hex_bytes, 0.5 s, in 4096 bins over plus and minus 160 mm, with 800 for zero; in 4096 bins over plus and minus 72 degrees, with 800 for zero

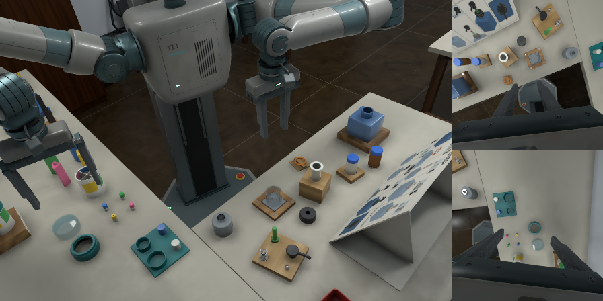R -432 574 543, 0 100 0, -90 0 -44, 128. L 62 612 748, 0 100 0, -89 0 -46, 52. Base. Camera 833, -7 67 74, 99 11 0

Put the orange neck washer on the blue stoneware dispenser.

80080080080080080000070D423BF97F98017ED97F800800800
